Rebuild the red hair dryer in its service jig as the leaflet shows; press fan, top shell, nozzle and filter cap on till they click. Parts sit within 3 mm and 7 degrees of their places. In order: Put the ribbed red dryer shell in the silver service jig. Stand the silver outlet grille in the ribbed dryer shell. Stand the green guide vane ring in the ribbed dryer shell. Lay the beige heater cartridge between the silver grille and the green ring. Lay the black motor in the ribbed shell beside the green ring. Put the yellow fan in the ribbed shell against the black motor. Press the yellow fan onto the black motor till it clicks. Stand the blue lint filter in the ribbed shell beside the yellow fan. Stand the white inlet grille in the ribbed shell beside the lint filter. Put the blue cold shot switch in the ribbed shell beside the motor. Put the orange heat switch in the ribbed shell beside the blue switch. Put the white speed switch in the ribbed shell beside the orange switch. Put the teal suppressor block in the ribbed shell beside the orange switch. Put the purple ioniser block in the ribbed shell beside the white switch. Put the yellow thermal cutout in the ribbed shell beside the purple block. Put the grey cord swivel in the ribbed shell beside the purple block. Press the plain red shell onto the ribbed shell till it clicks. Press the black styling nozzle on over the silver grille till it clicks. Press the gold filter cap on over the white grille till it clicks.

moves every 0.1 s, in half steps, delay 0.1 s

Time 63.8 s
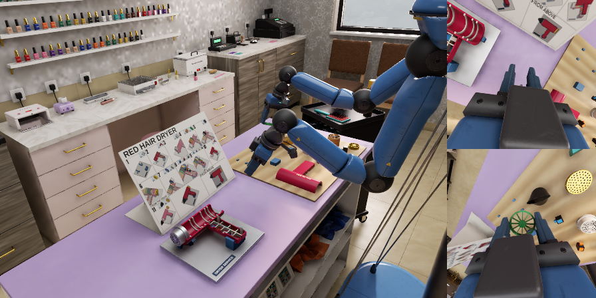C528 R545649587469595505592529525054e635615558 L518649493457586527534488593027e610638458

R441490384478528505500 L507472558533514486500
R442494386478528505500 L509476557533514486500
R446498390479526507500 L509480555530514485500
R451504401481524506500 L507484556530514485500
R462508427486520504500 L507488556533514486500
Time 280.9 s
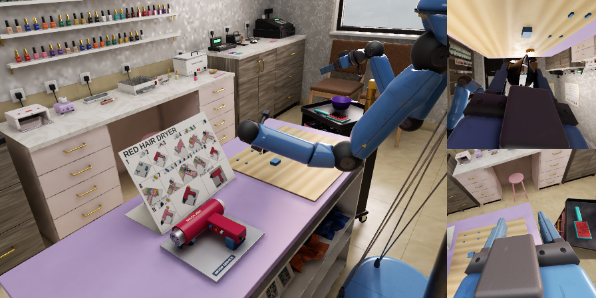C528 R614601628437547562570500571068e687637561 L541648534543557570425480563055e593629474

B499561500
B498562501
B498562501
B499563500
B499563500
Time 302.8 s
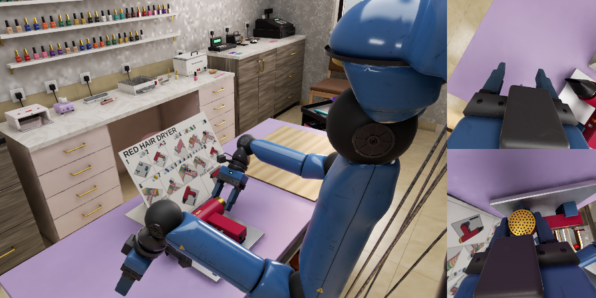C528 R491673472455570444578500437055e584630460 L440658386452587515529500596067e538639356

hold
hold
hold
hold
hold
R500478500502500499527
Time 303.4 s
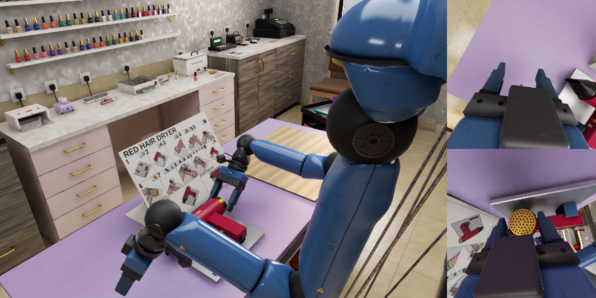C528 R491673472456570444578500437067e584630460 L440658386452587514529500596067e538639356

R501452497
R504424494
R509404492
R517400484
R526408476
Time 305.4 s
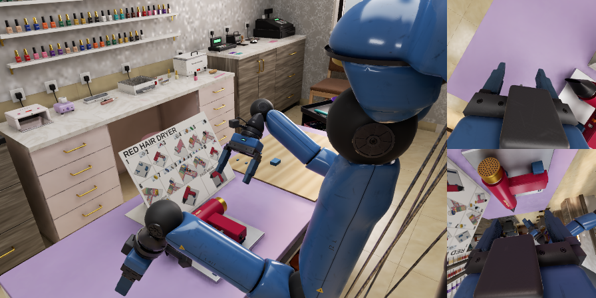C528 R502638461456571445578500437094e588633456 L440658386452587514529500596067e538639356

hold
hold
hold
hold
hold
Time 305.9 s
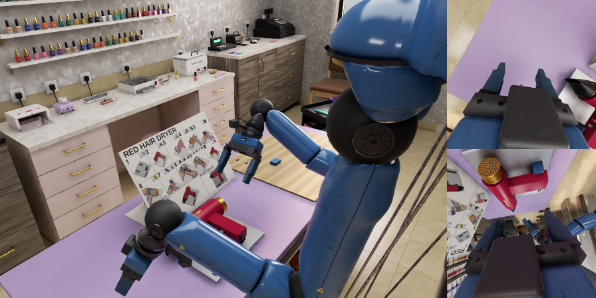C528 R502638461456571445578500437094e588633456 L440658386452587514529500596067e538639356

done
